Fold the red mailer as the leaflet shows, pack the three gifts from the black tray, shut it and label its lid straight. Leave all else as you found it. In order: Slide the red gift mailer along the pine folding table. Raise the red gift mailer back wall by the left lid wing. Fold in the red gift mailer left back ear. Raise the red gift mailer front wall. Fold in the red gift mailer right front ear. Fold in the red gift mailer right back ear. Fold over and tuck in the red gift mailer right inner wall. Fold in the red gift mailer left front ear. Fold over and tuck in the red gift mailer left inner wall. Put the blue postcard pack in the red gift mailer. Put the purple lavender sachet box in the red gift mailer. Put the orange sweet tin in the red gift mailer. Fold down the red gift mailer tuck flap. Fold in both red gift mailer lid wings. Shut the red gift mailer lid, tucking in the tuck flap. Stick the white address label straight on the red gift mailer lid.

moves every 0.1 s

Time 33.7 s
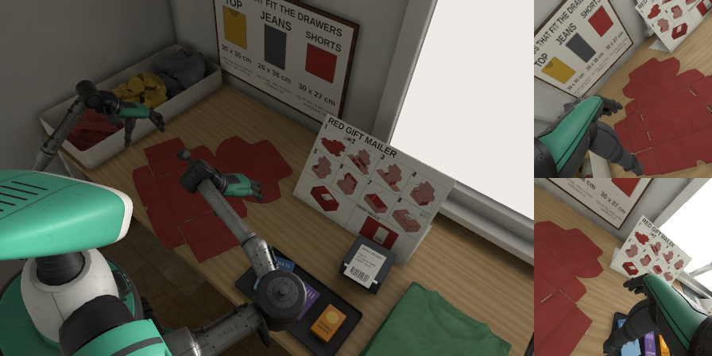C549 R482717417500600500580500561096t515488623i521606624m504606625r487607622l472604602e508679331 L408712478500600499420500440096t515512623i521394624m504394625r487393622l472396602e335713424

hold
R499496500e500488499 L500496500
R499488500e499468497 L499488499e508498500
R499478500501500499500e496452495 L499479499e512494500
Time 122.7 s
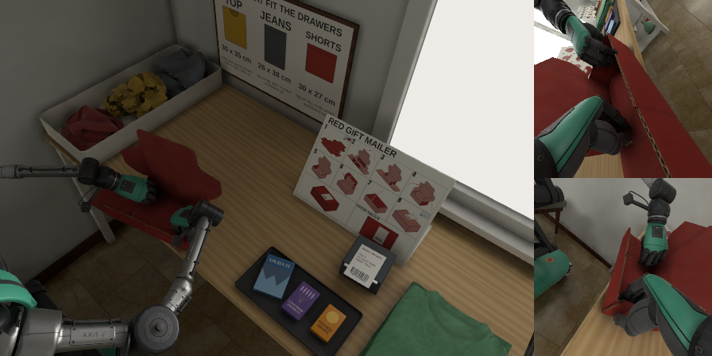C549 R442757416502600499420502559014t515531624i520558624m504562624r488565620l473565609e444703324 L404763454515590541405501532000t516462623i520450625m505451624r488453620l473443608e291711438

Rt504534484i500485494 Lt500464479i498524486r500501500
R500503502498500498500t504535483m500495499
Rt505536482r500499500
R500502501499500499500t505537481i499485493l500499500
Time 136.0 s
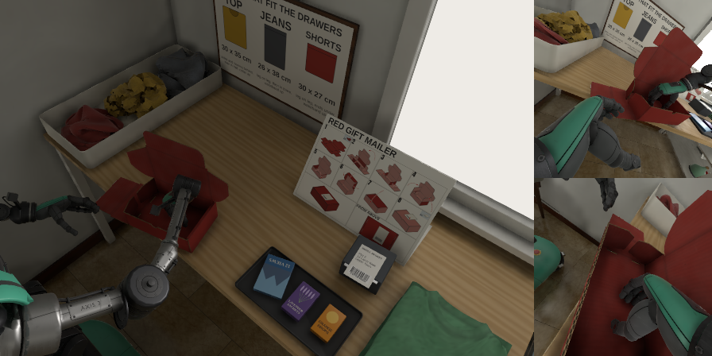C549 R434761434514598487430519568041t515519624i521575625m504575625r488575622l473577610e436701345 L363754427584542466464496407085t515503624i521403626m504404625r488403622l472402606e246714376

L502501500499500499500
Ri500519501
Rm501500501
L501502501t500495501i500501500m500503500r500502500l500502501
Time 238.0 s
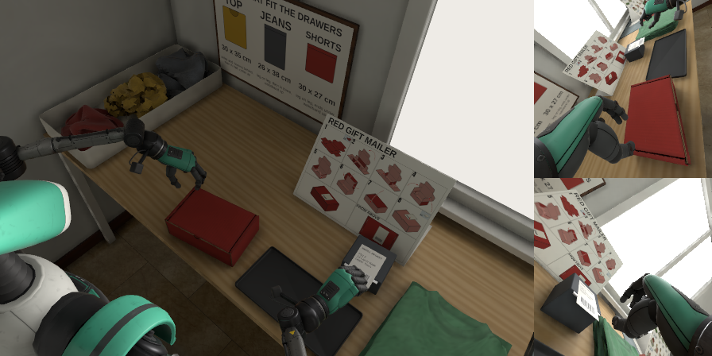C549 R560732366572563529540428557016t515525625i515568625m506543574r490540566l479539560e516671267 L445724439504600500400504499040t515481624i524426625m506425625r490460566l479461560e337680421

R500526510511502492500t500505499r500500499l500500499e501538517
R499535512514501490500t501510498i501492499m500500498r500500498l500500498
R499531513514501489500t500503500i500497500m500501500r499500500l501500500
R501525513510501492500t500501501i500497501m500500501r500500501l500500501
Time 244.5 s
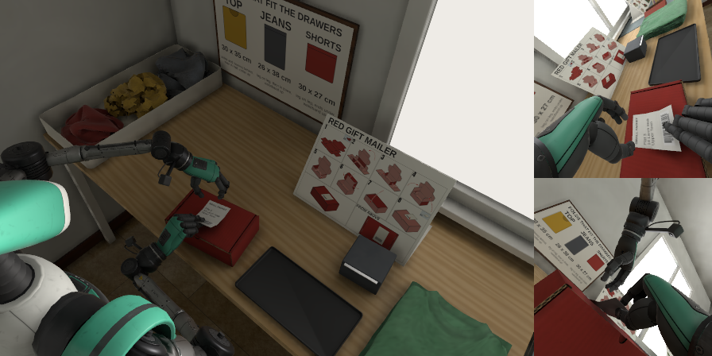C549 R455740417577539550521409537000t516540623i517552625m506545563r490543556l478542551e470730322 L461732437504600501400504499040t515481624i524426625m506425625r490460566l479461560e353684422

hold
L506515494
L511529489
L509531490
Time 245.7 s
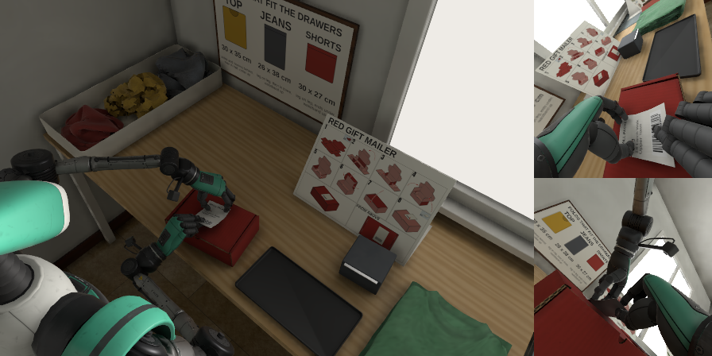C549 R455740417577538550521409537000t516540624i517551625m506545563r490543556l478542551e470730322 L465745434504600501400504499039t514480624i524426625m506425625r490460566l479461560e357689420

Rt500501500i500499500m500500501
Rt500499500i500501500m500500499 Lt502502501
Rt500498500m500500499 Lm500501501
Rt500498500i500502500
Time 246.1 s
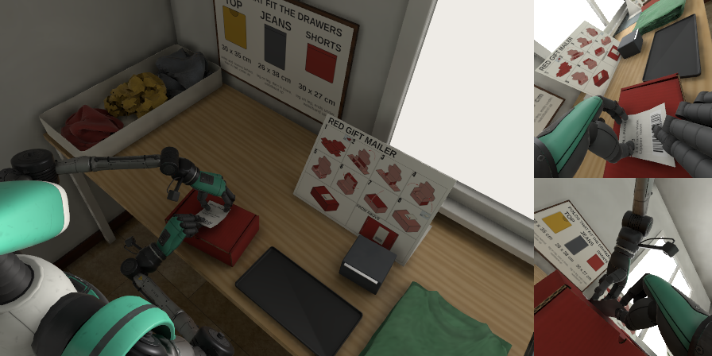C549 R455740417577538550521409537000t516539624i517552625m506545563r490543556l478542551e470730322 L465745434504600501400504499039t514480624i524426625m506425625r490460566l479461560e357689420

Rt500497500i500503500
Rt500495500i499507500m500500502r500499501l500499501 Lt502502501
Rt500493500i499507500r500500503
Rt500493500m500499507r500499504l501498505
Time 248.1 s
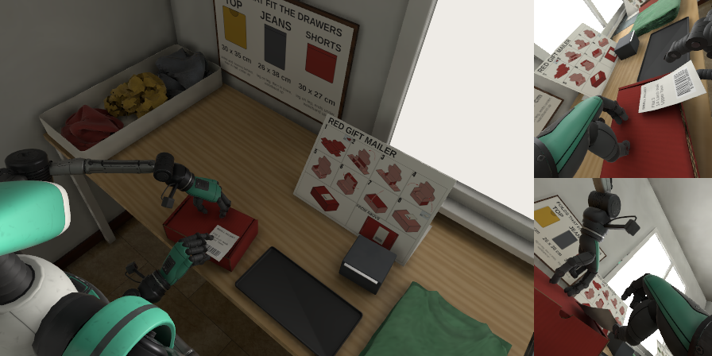C549 R466733392577539550521410537031t510513623i515574625m507544574r490540566l478539559e483729297 L462745429504600501400504499034t506475623i524426625m506425626r490460566l479461560e352689420

R545494483t502500501e533479474 L490507484
R546494484t503502501e532477475 L490507484t507507502
R546495484t503503501e530474476 L490507484t508508502
R543495486500500500500t503503501 L490506485t510509502m500501500
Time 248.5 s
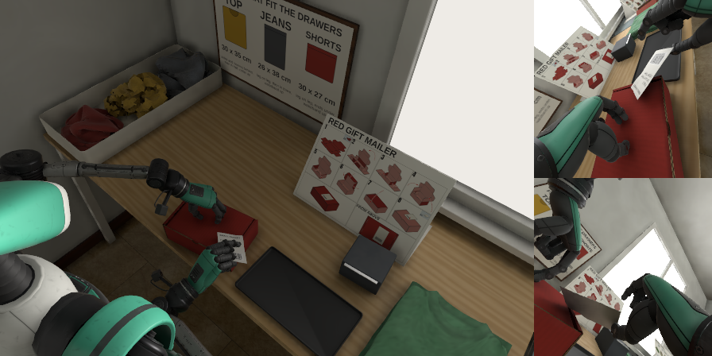C549 R484731385577539550521410537030t513514624i515575625m507544574r490540566l478539559e496720287 L459745423504600502400504499035t507475623i524426625m506425626r490460566l479461560e348689420

R528496491t502503500 L490506484t512510502
Rt502503500 L491506485t512510502
L493506490t511509502
Rt501502500 L495503496t509508501
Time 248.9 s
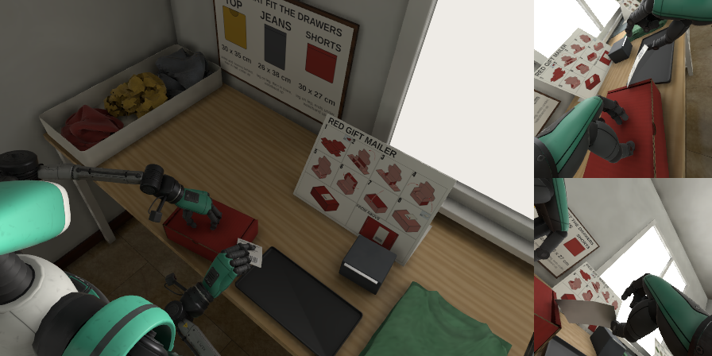C549 R491729383577539550521410537026t515518624i515575625m507544574r490540566l478539559e500715283 L456745418504600501400504499040t516481625i524426625m506426626r490460566l479461560e346689419

L494485500
L489466503499499499500
Rt500500501 L473463512500497496500t497498500
L457476519500495495500t494495500e450484494
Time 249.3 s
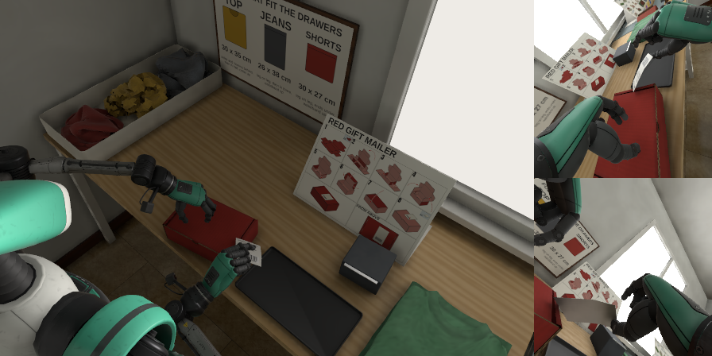C549 R491730383577539550521410537025t515519624i515575625m507544574r490540566l478539559e500715284 L451735420506600501400506497046t521487625i524426625m506426626r490460566l479461560e339686420

L447487524500494494500t494494499
L446490525500495494500
L447491525500495495500
R501500500 L448491525500494495500
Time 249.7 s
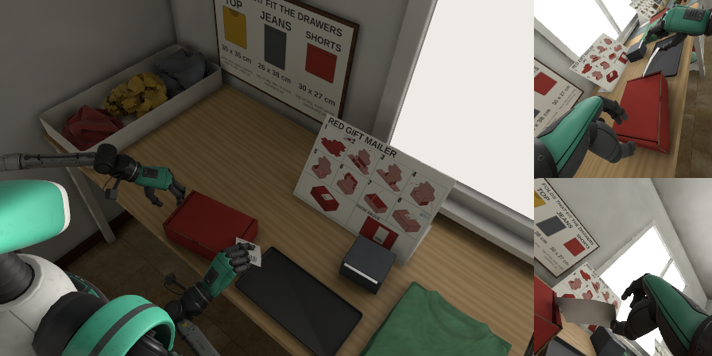C549 R491729383577539550521410537025t515518625i515575625m507544574r490540566l478539559e500715284 L429730430514599502402514489040t516481624i524426625m506426626r490460566l479461560e316680413

L448491524500494495500
Rt500500499 L450491523500495495500
L468494515500497497500
L488498506500498499500
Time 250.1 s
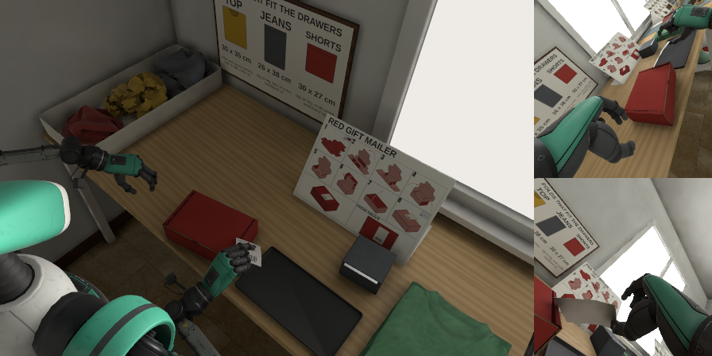C549 R491729383577539550521409537025t515519624i515575625m507544574r490540566l478539559e500715284 L410727438521598504404521482040t515481624i524426625m506426626r490460566l479461560e300673402

Rt500499500 L500500501
hold
hold
hold
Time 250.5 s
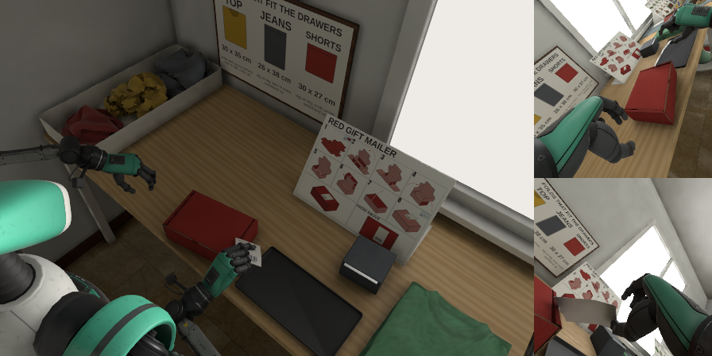C549 R491730383577539550521410537026t515518624i515575625m507544574r490540566l478539559e500715284 L411727439521598504404521482040t515481624i524426625m506426626r490460566l479461560e300673402

R499500499
hold
Rt499500500
R500500500
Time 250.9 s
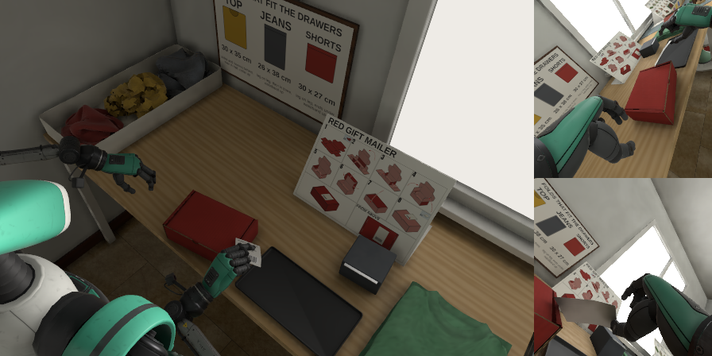C549 R491730383577539550521410537026t515518624i515575625m507544574r490540566l478539559e500715283 L410727439521598504404521482040t515481624i524426625m506426626r490460566l479461560e300673402

hold
hold
R492500500 L519499502500504503500
R485499499 L539499505499507506500e538513530
R481500500 L550499507499508508500
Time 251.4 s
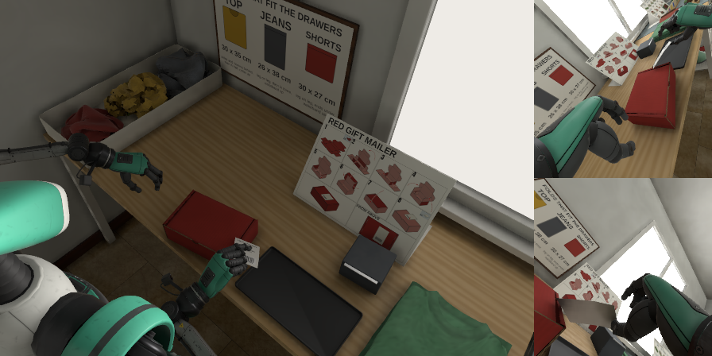C549 R488729382577539550521410537026t514518624i515575625m507544574r490540566l478539559e499717284 L418727439517598502402517486040t515481624i524426625m506426626r490460566l479461560e307676408

R482500501 L549499508500507509500
R481500502t501500500 L548498507500507508500
R482499503 L545498506500507507500
R488495506 L529498503500504505500
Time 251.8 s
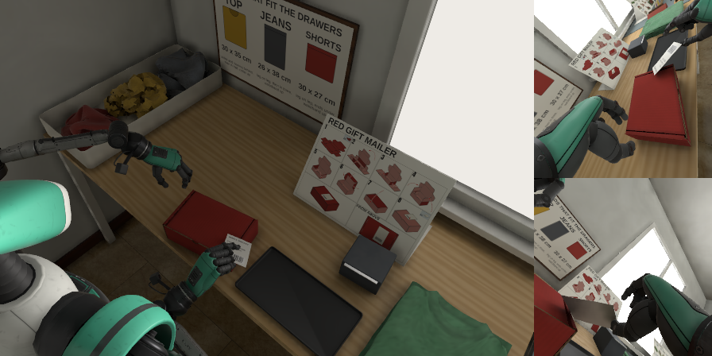C549 R481729383577539550521410537026t515518624i515575625m507544574r490540566l478539559e494721287 L437726443506600500400506497040t515481624i524426625m506426626r490460566l479461560e330679419

R495490508 L511499501
R500485509 L500499501501500500500
R503484510 L499500500
R505484510
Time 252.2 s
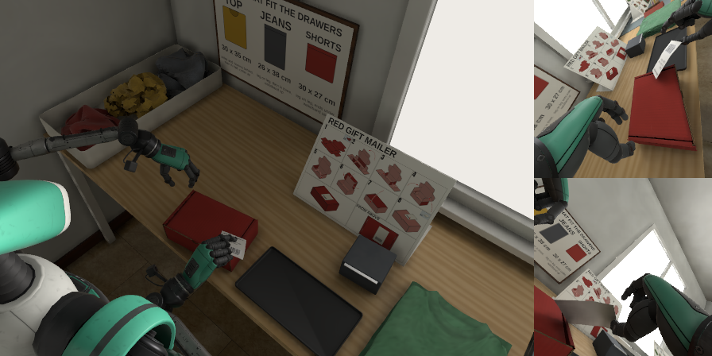C549 R480724387577539550521410537026t515518624i515575625m507544574r490540566l478539559e494722289 L440726443504600500400504498040t515481624i524426625m506426626r490460566l479461560e333679420

R506484510t500501501
R506482511e505497510
R506480512e505497512
R505477512e504498512
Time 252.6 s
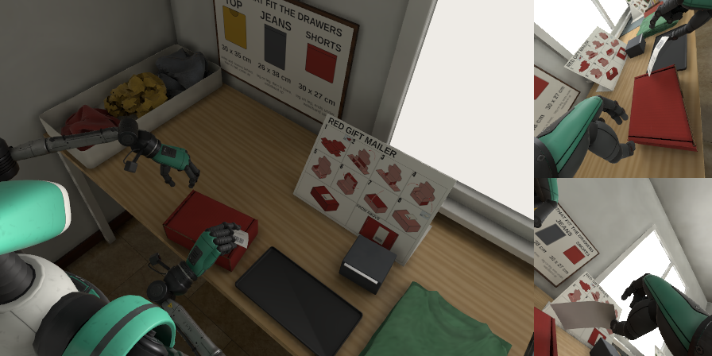C549 R482717392577539550521410537025t515519625i515575625m507544574r490540566l478539559e495721293 L440726443504600501400504498040t515481624i524426625m506426626r490460566l479461560e333680420

R503476514e501499513
R495479518e495504520
R486485522t499499499e488509526
R477492525e480513532
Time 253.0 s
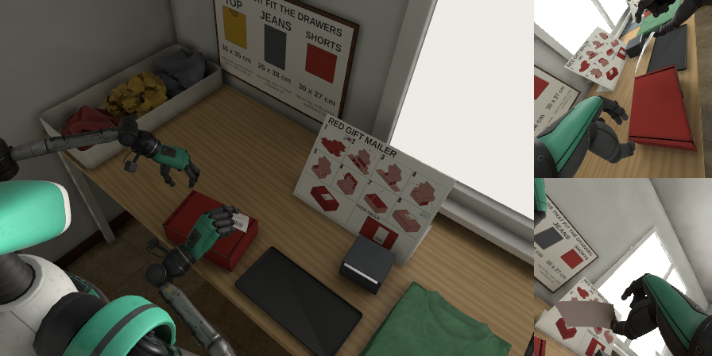C549 R480709399577539550521410537025t515519625i515575625m507544574r490540566l478539559e493723301 L440726443504600501400504498040t515481624i524426625m506426626r490460566l479461560e333680420

R470497527e475512534
R467499528500500500500e472511534
R467500528e471508534
R467500527e472506532
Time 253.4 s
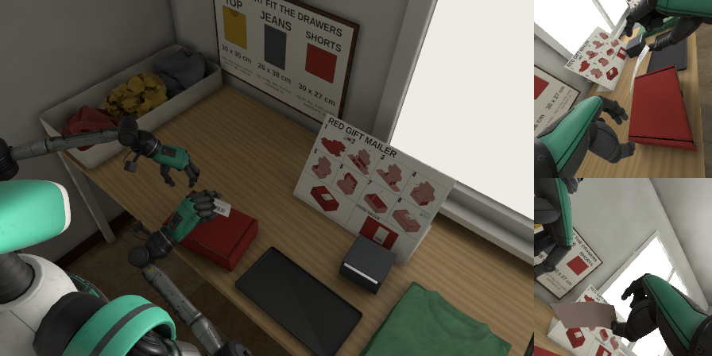C549 R468709410578539550521410537026t514518624i515575625m507544574r490540566l478539559e482727315 L440726443504600501400504498040t515481624i524426625m506426626r490460566l479461560e333679420

R469500525t501500500e474503529
R480500516
hold
hold
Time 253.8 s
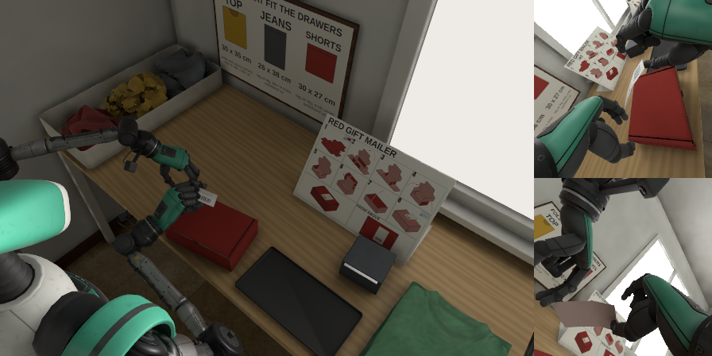C549 R459709417578538550521410537026t515518624i515575625m507544574r490540566l478539559e475728323 L440726443504600500400504498040t515481624i524426625m506426626r490460566l479461560e333680420

hold
R500500500
hold
hold
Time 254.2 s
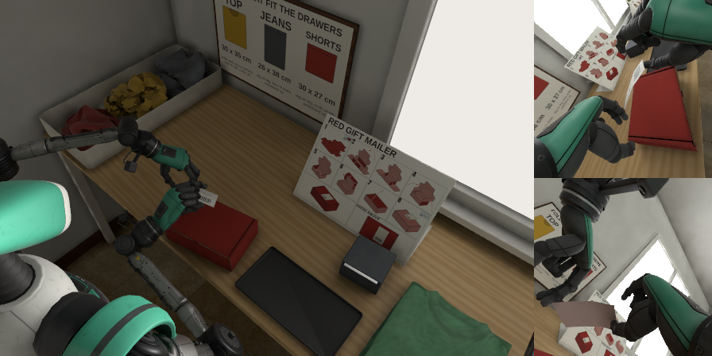C549 R459709417578539550521410537026t515518624i515575625m507544574r490540566l478539559e475728323 L440726443504600501400504498040t515481624i524426625m506426626r490460566l479461560e333680420

Rt500501500
Rt499500500i500499500
R500502502496502498500i500493500
R499505505492504496500i501488500
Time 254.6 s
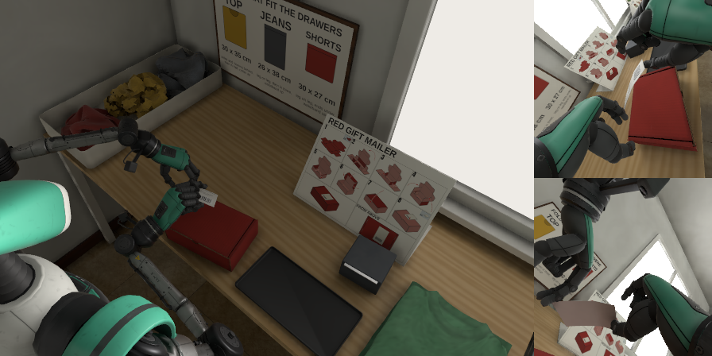C549 R459709417578539549521410539025t515518624i515573625m507544574r490540566l478539559e474728323 L440726443504600501400504498040t515481624i524426625m506426626r490460566l479461560e333680420

R498507507489506495500t500502500i500499500
R498507507488507495500t501508499i501499499m500500499r500501499l500500499
R499507507488507495500t501514498i501494498m500500497r500500497l501500497 L501502501500505500500
R499507507488506495500t501516497i501488497r500500497 L502505502500511500500
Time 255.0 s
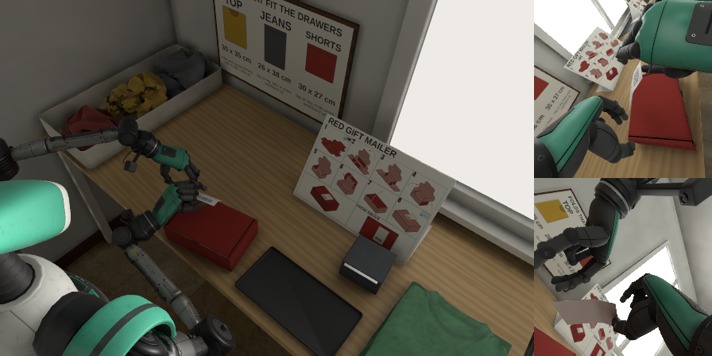C549 R459712419585539535518416551014t515525623i516566624m507544572r490540564l479539558e470728328 L440726443504600501400504500040t515481624i524426625m506426626r490460566l479461560e334680420

R499507507488506495500i501491497m500500497r500500497l501501497 L504507503500514500500
R499507507488506495500t501511497i501490497m500500497r500500497l501501498 L504507503500515500500
R499508508489506494500i501493498m500500497r500500497l500500498 L504508503500515500500
R499508507489506495500t500506499m500500497r500500497l500500498 L503508503500515500500
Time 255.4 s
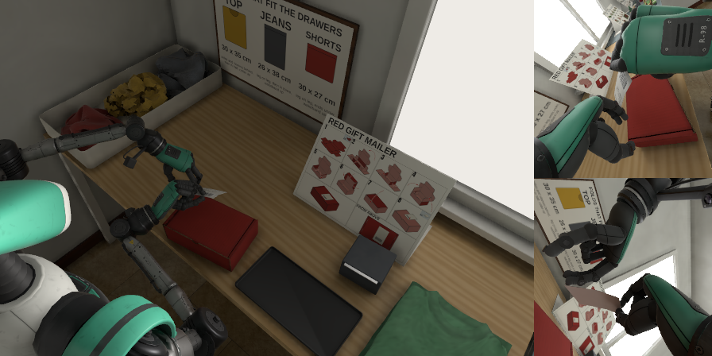C549 R459715422591537521517424562000t516540620i517553621m507544568r490540560l479540555e465727332 L441730444504600500402504521040t515481624i524426625m506426626r490460566l479461560e339682421

R499505505492504497500t500504500i500496500m500500497l500500498 L503507503500515500500
Rt500505499i500495499m500500497r500501498l500501498 L503506503500515500500
Rt501506499i501493499m500500497l500501498 L503505502500511500500
Rt501504499i501495499m500501498r499501498
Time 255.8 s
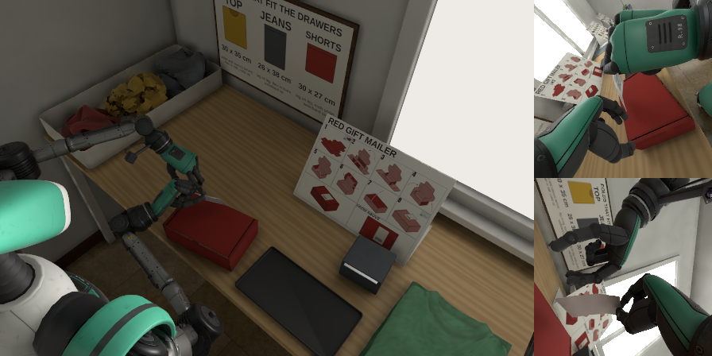C549 R458716423592535515517428567000t516540621i517552622m507544565r491541558l479541552e463726334 L442732446504600499408504540040t515481624i524426625m506426626r490460566l479461560e345684421

Rt500501500i500498500m500501498l500501499
Rt500500501i500500501r500501499
Rt499499501i499502501m500501500r500502500
Rt500498501m500500502r500501501l500500501
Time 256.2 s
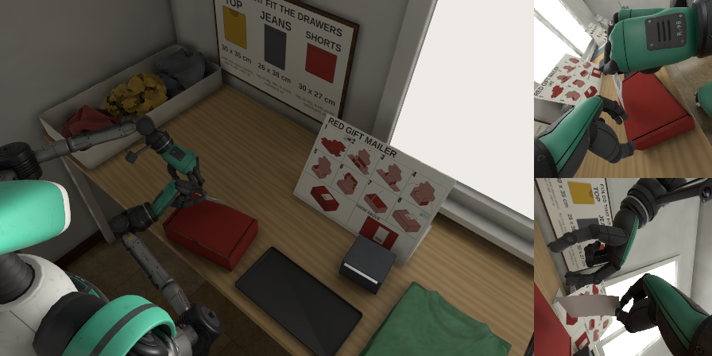C549 R458716423592535515517428567000t516539623i517553624m507545563r490542557l478542551e463726334 L443733445504600499409504541040t515481624i524426625m506426626r490460566l479461560e346684421

Rt499498501i499502501m500499504r500500502l501499502
R501500500t499491502i499508502m499499506r500499505l500498505
Rt499491502m499499509r500499504l501498507
Rt499492501
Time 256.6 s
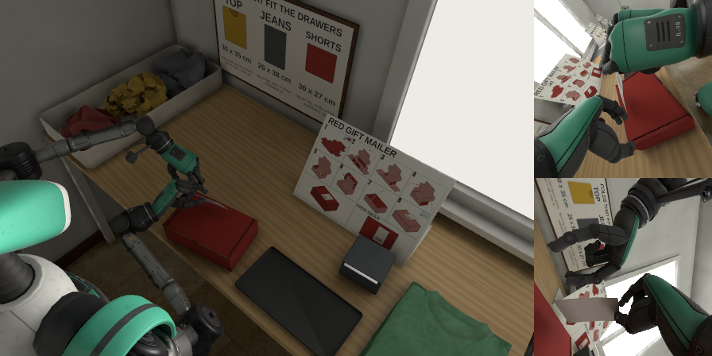C549 R459716423592535515517428567005t515532624i516560625m506543570r490541561l478539556e463726334 L443733446504600499409504541040t515481624i524426625m506426626r490460566l479461560e346684421

Rt500495501r500500502
Rr500500502
Rt501499500r500500502l500500501
Rt501501500r500500502
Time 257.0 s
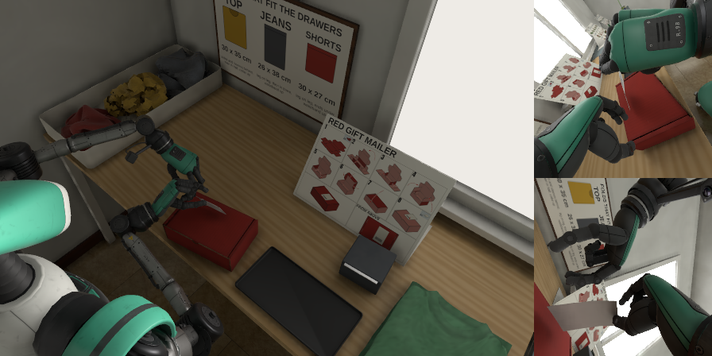C549 R459716423592535515517428567010t515527625i516562626m506543574r490541564l479539559e463726334 L443733446504600499409504541040t515481624i524426625m506426626r490460566l479461560e346684421

Rt501502499r500500502
Rt500502499
Rt500502499r500499501
Rt500502500
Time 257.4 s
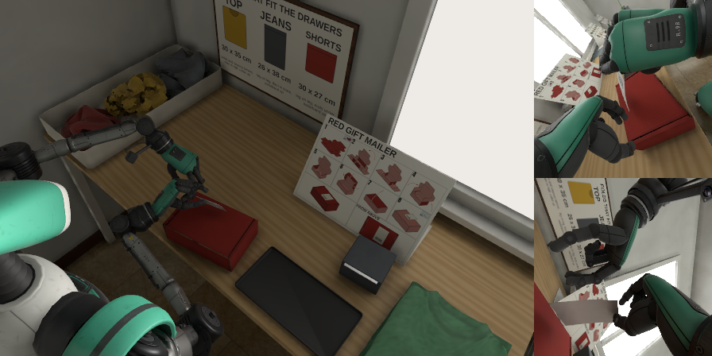C549 R459716423592535515517428567008t515530624i516562626m506543574r490541565l479539560e463726334 L443733446504600499409504541040t515481624i524426625m506426626r490460566l479461560e346684421

hold
R500500500
R504504503500502500500t499501500
R508508505500503499500
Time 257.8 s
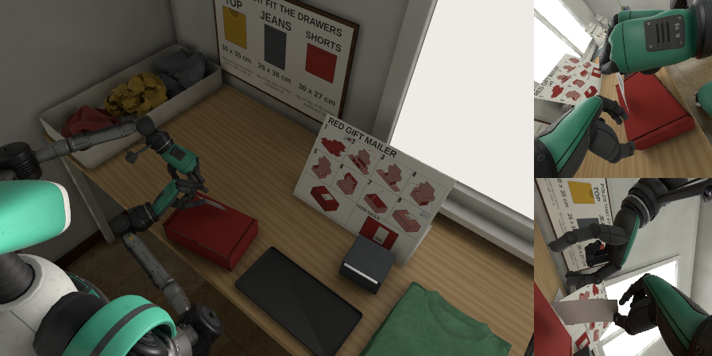C549 R459717424592535514518428567006t515531624i516562626m506543574r490540566l479539560e463726334 L443733445504600499409504541040t515481624i524426625m506426626r490460566l479461560e346684421

R505511502
R498512496500501500500
R494512491
R493511490
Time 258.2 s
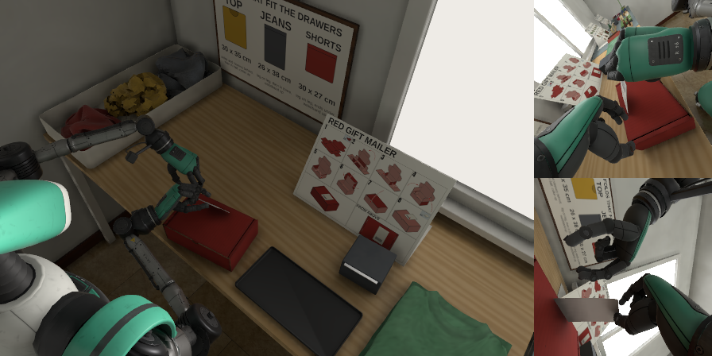C549 R460722423593535512519428566006t515532624i516562626m506543574r490540566l479539560e462727333 L443733446504600499409504541040t515481624i524426625m506426626r490460566l479461560e346684421

R493511489
R494512489
R495512490
R495513491
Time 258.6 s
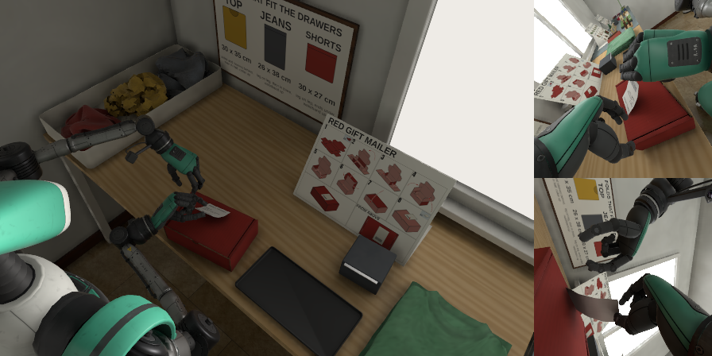C549 R457727418593535512519428566006t515532624i516562626m506543574r490540566l479539560e461729330 L443733446504600499409504541040t515481624i524426625m506426626r490460566l479461560e346684421

R495514492t501500500
R495514493
R496514493
R496513494
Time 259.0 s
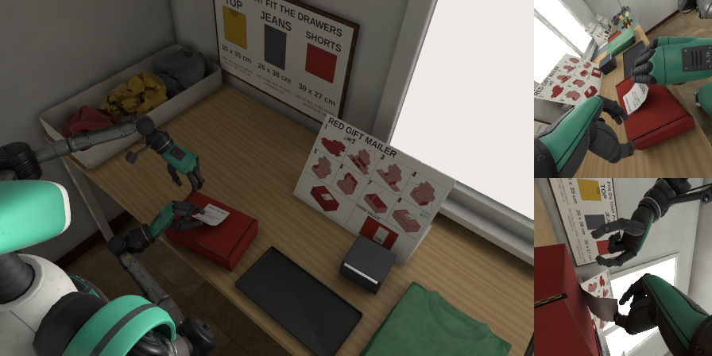C549 R455733415593535512519428566006t515532624i516562626m506543574r490540566l479539560e460730328 L443733446504600499409504541040t515481624i524426625m506426626r490460566l479461560e346684421

R496512495
R496511496
R497508497
hold
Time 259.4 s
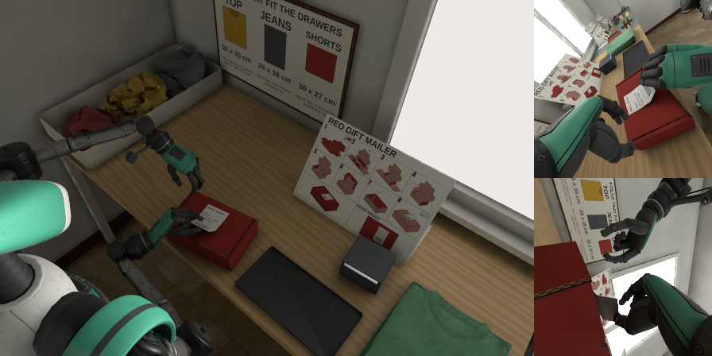C549 R454737414593535512519428566006t515531624i516562626m506543574r490540566l479539560e459731326 L443733445504600499409504541040t515481624i524426625m506426626r490460566l479461560e346684421

hold
hold
hold
hold
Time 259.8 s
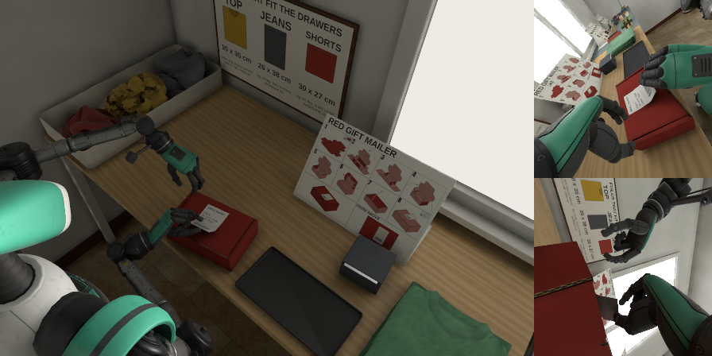C549 R454737414593535512519428566006t515531624i516562626m506543574r490540566l479539560e458731326 L443733446504600499409504541040t515481624i524426625m506426626r490460566l479461560e346684421

Rt499500500
hold
hold
hold
